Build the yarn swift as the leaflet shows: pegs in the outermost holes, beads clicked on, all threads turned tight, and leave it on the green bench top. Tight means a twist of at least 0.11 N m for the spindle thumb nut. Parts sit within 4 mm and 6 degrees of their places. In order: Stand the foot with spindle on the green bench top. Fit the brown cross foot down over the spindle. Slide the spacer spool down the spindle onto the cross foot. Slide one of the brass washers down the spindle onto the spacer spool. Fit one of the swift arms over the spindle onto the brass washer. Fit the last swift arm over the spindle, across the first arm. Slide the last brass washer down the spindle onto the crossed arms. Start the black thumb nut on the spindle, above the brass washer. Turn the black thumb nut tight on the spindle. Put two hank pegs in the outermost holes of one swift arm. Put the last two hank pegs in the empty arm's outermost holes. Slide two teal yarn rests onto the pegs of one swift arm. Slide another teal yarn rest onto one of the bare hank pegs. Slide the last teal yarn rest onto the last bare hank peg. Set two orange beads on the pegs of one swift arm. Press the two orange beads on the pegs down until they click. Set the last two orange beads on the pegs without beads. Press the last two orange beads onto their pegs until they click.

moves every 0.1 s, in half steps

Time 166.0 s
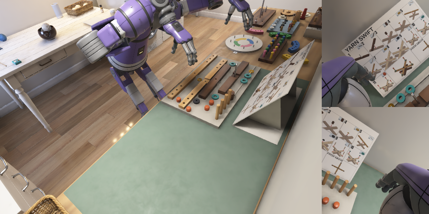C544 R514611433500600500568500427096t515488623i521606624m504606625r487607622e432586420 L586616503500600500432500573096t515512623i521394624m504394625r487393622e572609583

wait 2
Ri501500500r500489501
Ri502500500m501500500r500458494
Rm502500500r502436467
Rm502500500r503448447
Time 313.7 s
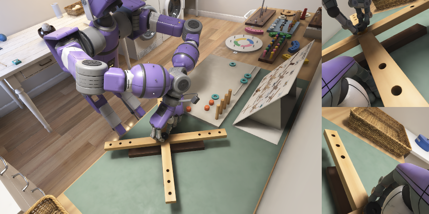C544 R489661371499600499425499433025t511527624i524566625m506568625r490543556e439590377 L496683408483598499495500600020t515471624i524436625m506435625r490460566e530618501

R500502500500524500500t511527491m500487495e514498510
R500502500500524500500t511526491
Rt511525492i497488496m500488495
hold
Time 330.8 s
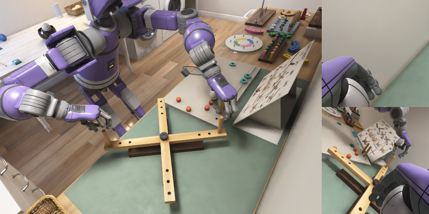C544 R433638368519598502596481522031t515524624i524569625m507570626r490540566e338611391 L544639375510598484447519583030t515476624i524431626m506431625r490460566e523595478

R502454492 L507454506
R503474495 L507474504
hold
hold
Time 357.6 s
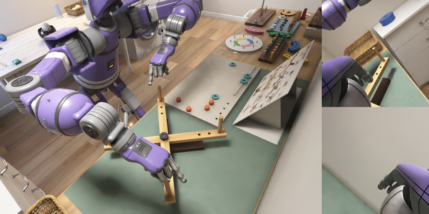C544 R491630316519598492587479455070t515489623i516605624m506544574r490540566e394591364 L487631426493599486560515578070t515511623i516395624m506457575r490460566e533589519

R524516545506494501500t500515500i499489501 L539514519501482506500t500485500i499512501
R539524569508490502500t500512496i500488501 L559520530500474508500t500487495i500512499
R546530585510488502500t500511490i500487492 L574524536500470510500t500488489i500512491
R547534589512488503500t501512484i500487487e523500499 L579526539499466512500t501488484i501513484
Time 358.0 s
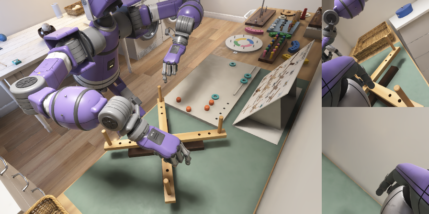C544 R500636332518598499590483460041t515509618i515586622m506544574r490540566e397592364 L500636433489598484541519589040t516491617i515415621m506456574r490460566e532594531

R548532592512488503500t501509486i501488483 L581528540500466510500t500494490i501511484
R548532592512488503500i500497492 L579528539500466510500t500495492i500503492e482516566
R549532590512488503500t500502497i501497495 L577526539500466510500t499499499i499499501e480510557
R549534590512488503500t500502499i500499500m500500499r500500499 L579528539502466511500t500496499i500500502m500500498r500500498e480510551
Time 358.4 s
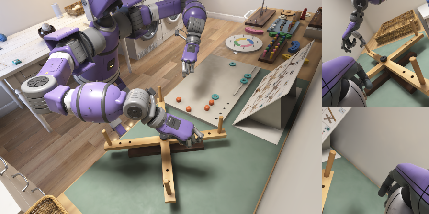C544 R509642350515598508594488467030t516516607i515579610m506544574r490540566e404593364 L515641440486597481519522596031t516485608i515421610m506456574r490460566e528598546

R549532590510488500500t500501500i501499498m501500500r500501500 L579528539502466511500t500500501i500501499m501500500r500500501
R548536592510486500500t500502500i500499500r500500499 L579530539499466512500t500498500i501503498m500500499r500500499
R548536592512486503500t500499500i500500499m500500501r500500501 L577528539499466512500m500500497r500499498
R549532590512488503500i500500499 L579526539500464510500r500500497
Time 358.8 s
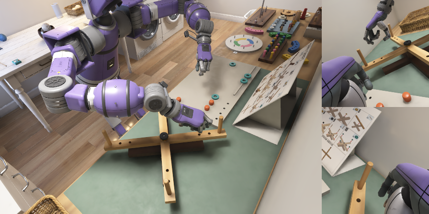C544 R520651372512598518597492476028t516517607i516577608m507543574r490540566e415595366 L535647450482595476488522597029t516483608i516423609m506456572r490459564e524600555

R549532590512488501500t500499500e554510515 L579526539500466510500m500500497r500500497
R547532589510488500500e557512518 L579528539500466510500m500500498r500500498e489504520
R548532592510488502500e560520523 L581528540502464511500m500500498r500499498
R550530592510488502500e563524527 L579524539500464510500
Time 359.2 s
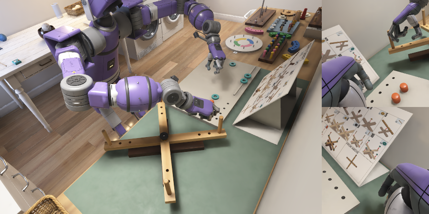C544 R531657392509596527599495484029t516516607i516578607m506544575r490540566e428598370 L552653458481594472462520590028t516483608i516423609m506456569r490459561e522601560

R549536590512488503500e562528531 L577530541500466510500
R548534592512488501500e563528536 L579530541500466510500
R549532590510488500500e562530541 L579528539502466511500
R550534592512488501500e563536548 L579528539502464511500
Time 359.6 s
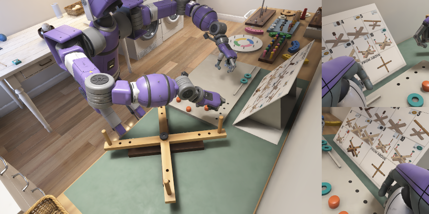C544 R541665413504593535600498493029t516516607i516578607m506544575r490540566e442605378 L569659467481592467438515577028t516483608i516423609m506456568r490459561e521603560

R551534590512488501500 L579528539500466510500
R549534590510488502500 L577528539500466510500
R546530585508488502500 L577526539500466510500
R540528575508490500500 L579528539500464510500
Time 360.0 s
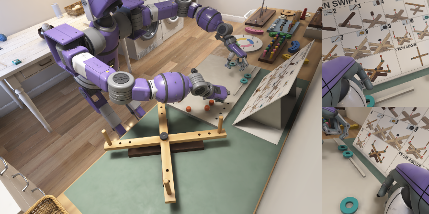C544 R551672432499590543600500503029t516516607i516578607m506544575r490540566e455614391 L586665475482591462420509559028t516483608i516423609m506456568r490459561e523605558

R530520554506494499500 L577528539502466511500
R515512530 L579526539502466511500
R504504509502500500500 L575526538500466510500
L561522531500472508500e514506466
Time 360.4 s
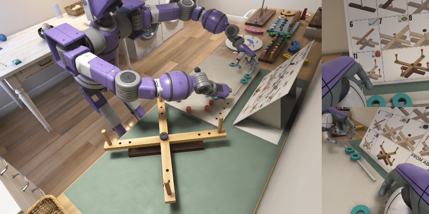C544 R554674438498589545600500504029t516516607i516578607m506544575r490540566e459618398 L601670482484589458408503539028t516483608i516423609m506456568r490459561e526608551

L544516523501480504500
L524508512502488500500
hold
hold
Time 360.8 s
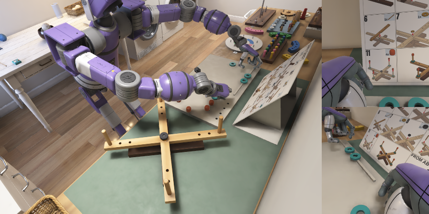C544 R554674438498589545600500504029t516516607i516578607m506544575r490540566e459618398 L607673486487589457405500530028t516483608i516423609m506456568r490459561e527608547

L500500500500500500500
hold
hold
R501512515 L497512487t500499499i500501499
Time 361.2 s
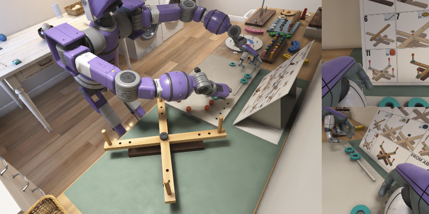C544 R554674438498589545600500504029t516516607i516578607m506544575r490540566e459618398 L607673486487589457405500530028t516483608i516423609m506456568r490459561e527608547

R502526527 L494524474i500502499m500500498r500500499
R501538531e508512518 L492534471r500499498
R500538527 L493536478t500502499i500499499m500500506r500501505
R500530518 L495528485m500500506
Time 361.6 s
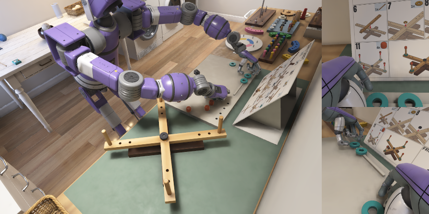C544 R554681444498589545600500504029t516516607i516578607m506544575r490540566e461620401 L605680480486589457405500530027t516482607i516424608m506457570r490459562e528611544

R499520512 L498518489m500500506
R499510506 Li500499500r500500502
L499502498
hold
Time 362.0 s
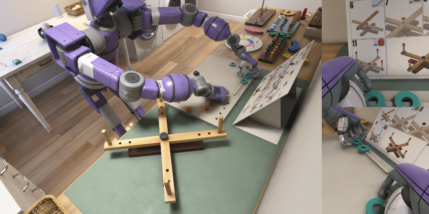C544 R554683445498589545600500504029t516516607i516578607m506544575r490540566e461622403 L605682479487589457405500530029t516484607i516423607m506456574r490460566e529612543

Rt500502500i500497500 Lt500498500i500503500
Rt501508499i501492500 Lt501492499i501508500
Rt501509500i501493500 Lt501491500i500506500
Rt500503499i500498499m500500498r500500498 Lt500497499i500502499m500500499r500500499
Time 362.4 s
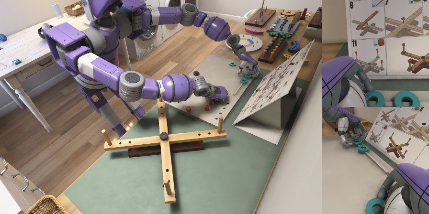C544 R554683445498589545600500504019t517523607i517571607m506544575r490540566e461622403 L605682479487589457405500530019t516477606i517429608m506456574r490460566e529612543

Rt500498500i500499500m500500499r500500499 Lt500503500i500501500m500500501r500500501
Ri500498500 Lt500503500i501503500m500500499r500500499
Rt500499500i500496500m500500498r500500498 Lt500500499i500505499m500500497r500500497
Rt500502499i501495499m500500497r500500497 Lt500497499i500504499r500500497
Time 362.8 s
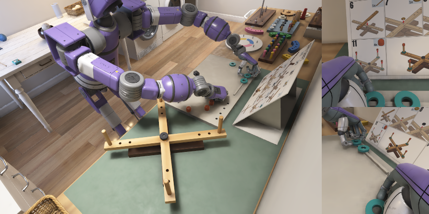C544 R554683445498589545600500504021t516521606i517569607m506544573r490540564e461622402 L605682479487589457405500530020t516479606i517431607m506456572r490459564e529612543

Rt501505500i501496500m500500501r500500501 Lt500496499i500504499m500500497r500500497
Rt500501500i500500501 Lm500500497r500500497
Rt500502500i500498500m500500501r500500501 Li501504499m500500497
R500498498t500503499i500497498m500500497r500500497 L500498502i501505499m500500497r500500497
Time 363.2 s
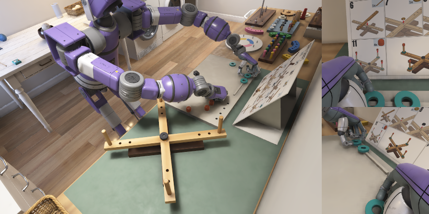C544 R554683445498589545600500504019t517522607i517568608m506544573r490540565e461622402 L605681479487589457405500530019t516477606i517431607m506456568r490459561e529612543

R499480494t500504499i500495498r500500497 L503480507500502500500m500500497r500499497
R500456490500502500500t500504499i501495498m500500497r500500497 L500460508500506500500m500500497
R497426487500508498500m500500497r500500497 L477450494500516500500
R492408484500512500500m500500497e487426458 L450452478500526500500
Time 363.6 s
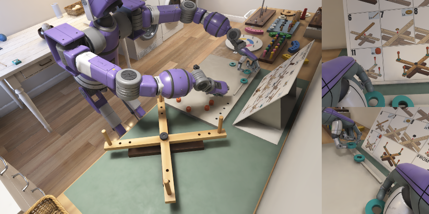C544 R554671443500589545600499500018t517523607i517569608m506544569r490540561e460616398 L602673479483589458407500538018t516477606i517431608m506456565r490458558e528609546

R479412460500514500500m500500497r500500497e474424446 L427458462500530500500
R466426436500516500500e457436438 L414464457500532502500e489474528
R457438420500516500500m500500497r500501498e443452435 L408466454500532502500
R456444416500514500500e442456443 L410466454502532500500
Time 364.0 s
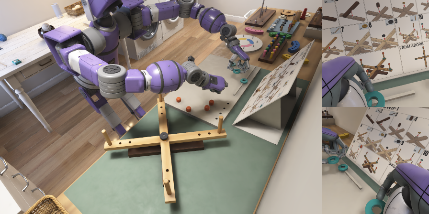C544 R546656428506589544599499488018t517523607i517569608m506544566r490541558e451602385 L583665469474589463419500558018t516477606i517431608m506456565r490458558e526604552

R455446413501514502500 L408468454502534500500
R456444416501514502500m500501499r500501499 L410464454500532502500
R456448416500514500500 L410466454500532502500
R455444413500516500500 L406466453500532502500
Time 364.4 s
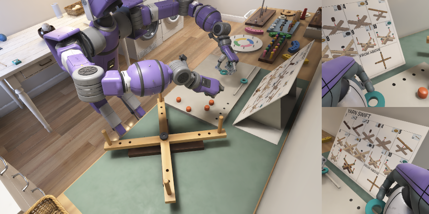C544 R537644410511589544597499477019t517523607i517569608m506544564r490542557e437595375 L563658460466590471435500576018t516477606i517431608m506456565r490458558e525602554

R453446413500516500500e436468468 L406466453500532502500
R456448416500514500500 L408468454501532502500e508486485
R455450413500514502500 L409466452500534500500e512484476
R453452411500516502500 L409466452500532500500e513486472
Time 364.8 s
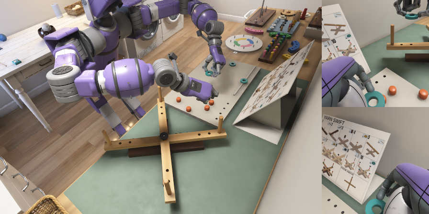C544 R528634393515589542595499467019t517523607i517569608m506545564r490542557e423589369 L545652451461590480453499588018t516477606i517431608m506456565r490458558e526599551

R454460409500516500500 L408468454501532502500e513488470
R452462406500516500500 L408466454501532502500e515486462
R451472404500514500500 L408468454500532502500e516486459
R451478404500514500500 L406466453500532500500
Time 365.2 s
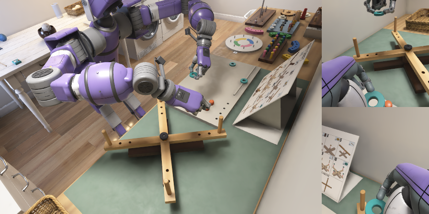C544 R517626370521589540590499455019t517523607i517569608m506545564r490542557e411588366 L522644440456589491478498598018t516477606i517431608m506456565r490458558e529596543

R450484406500514502500 L408466454500532500500
R451484404500516500500e462498495 L408464454500532502500
R450496400500516500500e462500497 L408468454501532502500
R449498402500514500500 L412470454500530500500
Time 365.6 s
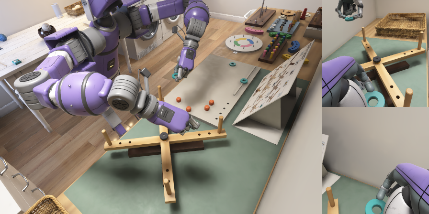C544 R506623349525589538584499445019t517523607i517569608m506545564r490542557e402589364 L502636430455589503502498600018t516477606i517431608m506456565r490458558e532592529

R449500402500514502500 L425474462500524500500
R449498404498516501500 L445480472500518500500
R450496406498516500500 L472488487500510502500
R449500402500516500500e498504500 L491496496
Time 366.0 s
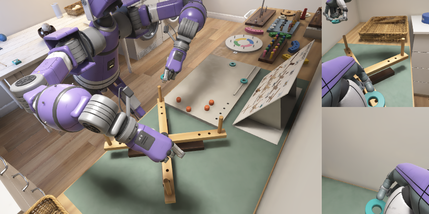C544 R496622330529589535578499437019t517523607i517569608m506545564r490542557e398591364 L492633426456590508513498599018t516477606i517431608m506456565r490458558e533590519

R452512406500516500500e505504497
R456524416498518500500e503508497
R472544444500516502500
R488548474500510500500
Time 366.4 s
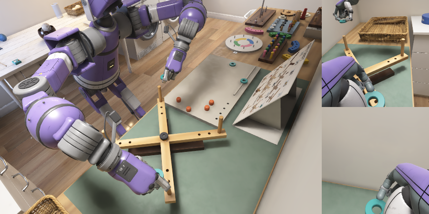C544 R487629312532589531569500428019t517523607i517569608m506545564r490542557e399593364 L492633426456589508513498599018t516477606i517431608m506456565r490458558e533591518

R497534493498506500500
hold
hold
hold
